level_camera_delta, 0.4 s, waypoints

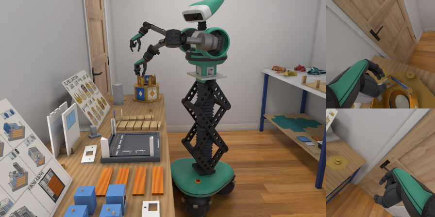R -233 174 2223, 0 100 -1, -99 0 -14, 19, tips 15 24 124, 15 71 125, 6 43 74, -10 40 66, -22 39 59. L -174 333 1938, -9 100 1, 86 8 -50, 18, tips 15 -30 125, 24 -63 125, 6 -63 125, -10 -40 65, -21 -39 60. Base. Camera 513, -1 30 96, 100 2 0

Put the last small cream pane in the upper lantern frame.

R500500500500500500499t500500500i500500500m500500500r500499501l500500500 L496431480499497499501t500501500i500500500m500499500r500500500l500501499 B500500500
